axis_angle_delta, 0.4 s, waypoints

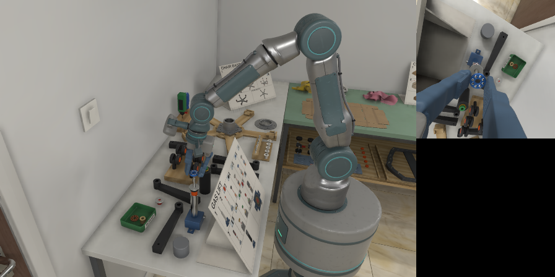R 507 -15 254, 17 -3 -98, 97 -15 17, 30. Base. Camera 446 853 908, 0 -86 -52, -100 -1 1

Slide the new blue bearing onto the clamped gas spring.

position: -0.2 0.0 -1.2; rotation: 0.38 0.76 -0.53 0.4; gripper: 2.4
base: 0.0 -0.1 0.0
